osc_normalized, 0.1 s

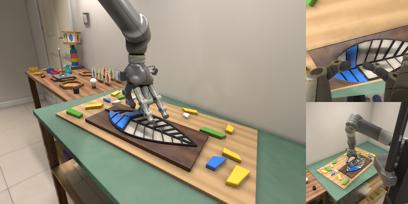R 486 271 66, 2 -4 -100, 39 -92 5, 29, tips 0 -27 158, 30 125 156, 0 25 160, -30 122 159. Base. Camera 356 -275 339, 31 87 -39, 95 -31 6

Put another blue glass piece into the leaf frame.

[0.066, -0.116, 0.032, 0.004, 0.000, 0.005, 0.62, 0.000, 0.000, 0.000, 0.000, 0.000, 0.000, 0.000, 0.000, 0.000, 0.000, 0.000, 0.000, 0.000, 0.000, 0.000]
